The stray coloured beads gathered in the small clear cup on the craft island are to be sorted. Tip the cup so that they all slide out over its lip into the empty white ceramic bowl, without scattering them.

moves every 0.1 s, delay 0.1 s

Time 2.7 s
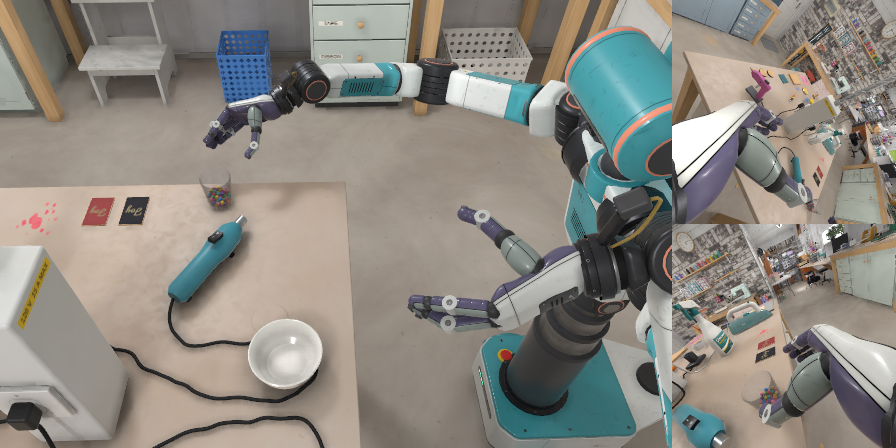C549 R444679459464547419409500540083t515498622i521596621m504597623r488597620l472596602e558677516 L530613335423517562552460575093t515510622i521397619m504395623r487394619l472399598e604659281

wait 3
R501499500
hold
hold
R500500500
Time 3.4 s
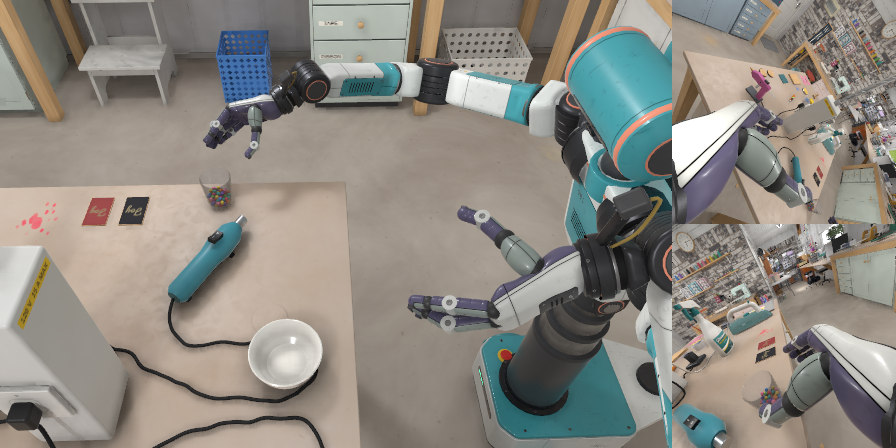C549 R444679459464547419409500541083t515498622i521596621m504597623r488597620l472596602e558677516 L530613335423517562552460575093t515510622i521397619m504395623r487394619l472399598e604659281

R498505495t500501500r500497500l500498501
R496510489t500509501i500496501m500497500
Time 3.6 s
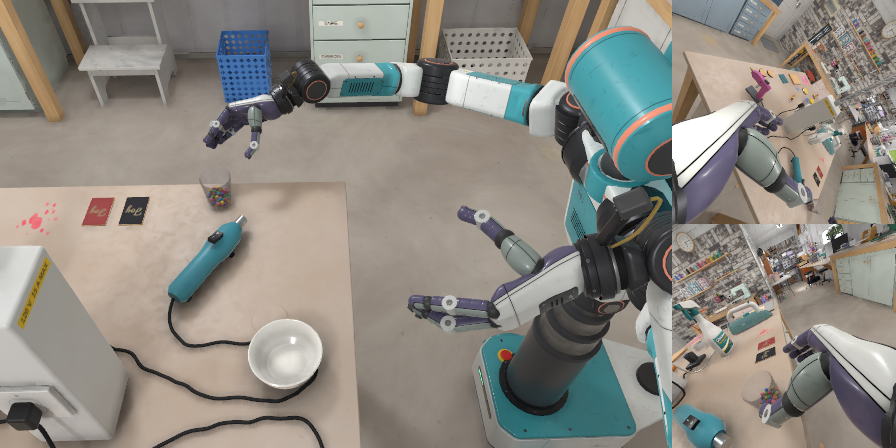C549 R444680458464547419409500541083t515499622i521596621m504597623r488597620l472595602e558678516 L530613335423517562552460575093t515510622i521397619m504395623r487394619l472399598e604659281

R493516481t500501500i500499500m500499500r500500499l500499500
R491518476t500504500i500498500m500498500r500499500l501499500
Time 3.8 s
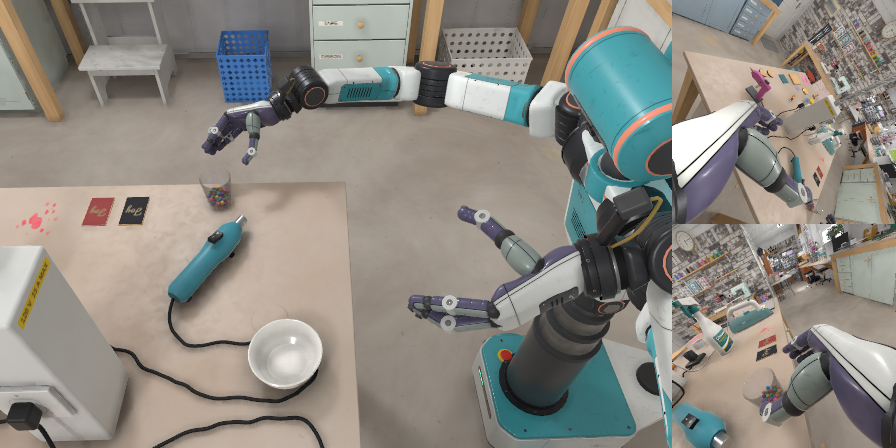C549 R442683454464547419409500540076t515503623i521593622m504595623r488595619l472594602e556679513 L530613335423517562552460575093t515510622i521397619m504395623r487394619l472399598e604659281

R491517476t501514499i500493501m500495500
R492514480t500501500i500498501m500499500
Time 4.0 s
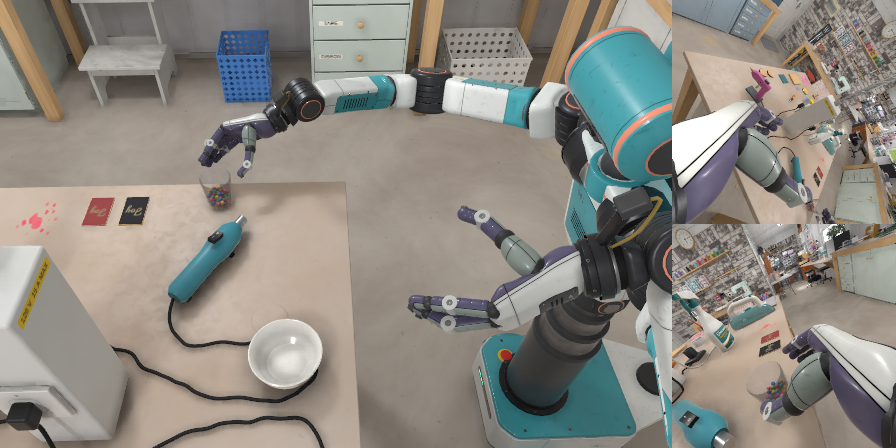C549 R440687449464547419408500540072t515506622i521592622m504594623r488595619l472593602e554681509 L530613335423517562552460575093t515510622i521397619m504395623r487394619l472399598e604659281

R493511484t500495500i500502500l500498501
R494508487
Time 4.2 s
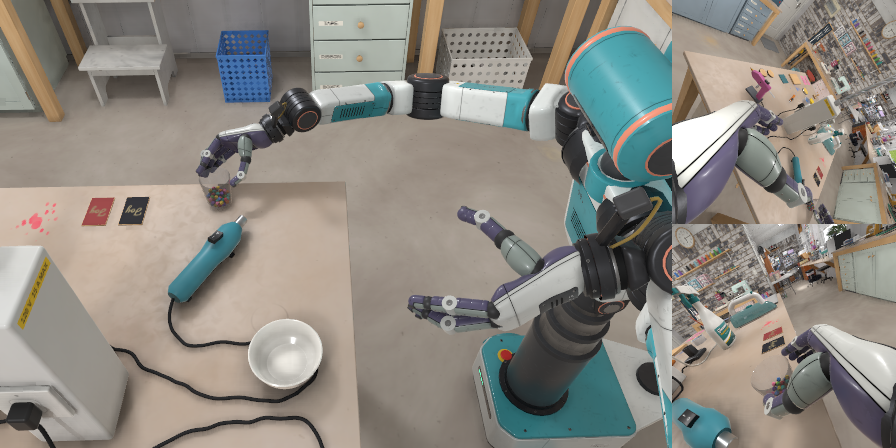C549 R438690445464547419409500540072t515506623i521591622m504593623r488594620l472593602e552682506 L530613335423517562552460575093t515510622i521397619m504395623r487394619l472399598e604659281

R496505491
R499502495l500501500
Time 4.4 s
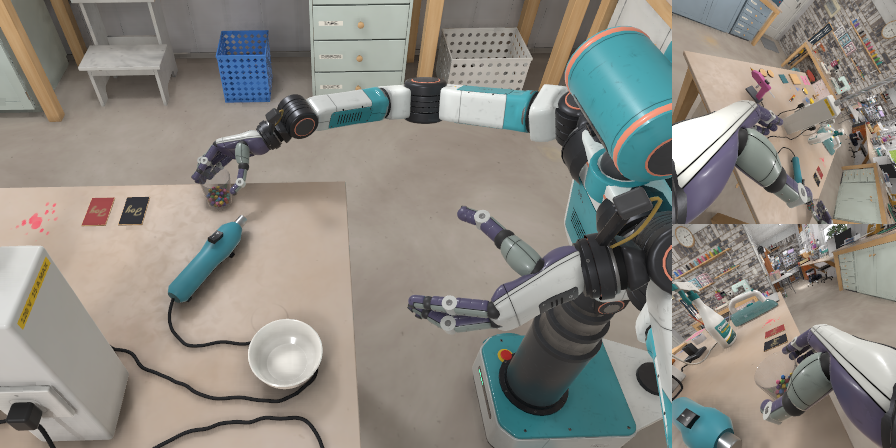C549 R437691443464547419409500540077t515502622i521593622m504594623r488594620l472592603e551683504 L530613335423517562552460575093t515510622i521397619m504395623r487394619l472399598e604659281

R500500498
Rl500502499
